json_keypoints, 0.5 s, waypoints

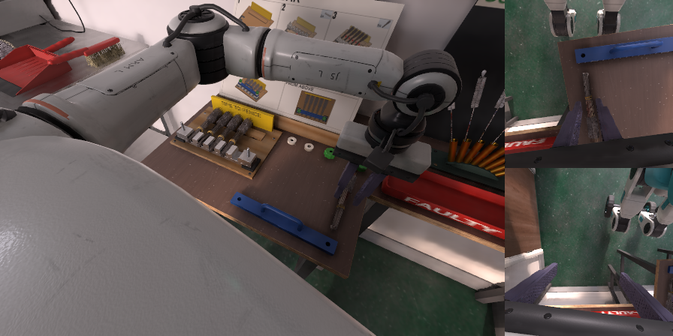R 330 -345 224, 0 0 -100, 0 100 0, 128. L 445 29 58, 0 0 -100, -17 99 0, 29. Base. Head 38 52. Camera 129 46 455, 49 38 -78, 62 -79 0
{"right": {"points": [330.2, -345.0, 344.0, 330.1, -419.0, 224.0, 330.1, -271.0, 224.0]}, "left": {"points": [445.2, 29.5, 178.2, 441.3, 53.1, 58.1, 449.5, 5.0, 58.3]}, "base": [0.0, 0.0, 0.000], "head": [0.663, 0.902]}

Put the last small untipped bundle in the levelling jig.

{"right": {"points": [330.1, -345.0, 343.9, 330.1, -419.0, 223.9, 330.1, -271.0, 223.9]}, "left": {"points": [444.6, 29.7, 134.8, 440.5, 53.3, 14.7, 449.1, 5.3, 14.9]}}
